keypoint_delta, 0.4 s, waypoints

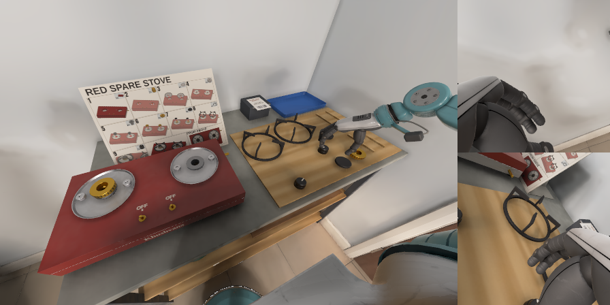R 369 366 382, -1 100 0, -83 -1 56, 65, tips 15 7 124, 24 87 126, 6 87 125. L -651 268 121, 0 100 0, 65 0 -76, 22, tips 15 -28 124, 23 -65 125, 7 -65 125. Base. Head -23 46. Camera 1275, 0 72 70, 100 0 0

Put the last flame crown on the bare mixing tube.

R632521531504499495501501506t500499500i500500500m500501500 L500500500503501496497501503t500500500i500500500m500500500 B500500500 E501500
